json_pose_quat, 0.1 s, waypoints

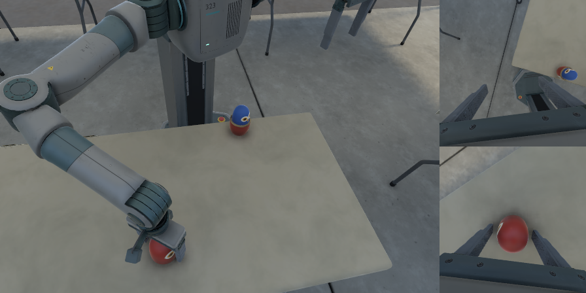R 582 -518 30, 0 0 -100, -89 -45 0, 98. L 432 227 326, 0 0 -100, 0 -100 0, 128. Base. Camera 841 -566 790, -47 39 -79, 59 81 5
{"right": {"position": [0.582, -0.518, 0.030], "rotation": [0.001, 0.853, -0.522, -0.001], "gripper": 0.098}, "left": {"position": [0.432, 0.227, 0.326], "rotation": [0.001, -1.000, 0.000, 0.001], "gripper": 0.128}, "base": [0.000, 0.000, 0.000]}

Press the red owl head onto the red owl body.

{"right": {"position": [0.582, -0.518, 0.029], "rotation": [0.001, 0.854, -0.520, 0.002], "gripper": 0.060}, "left": {"rotation": [0.000, -1.000, 0.000, 0.000]}}
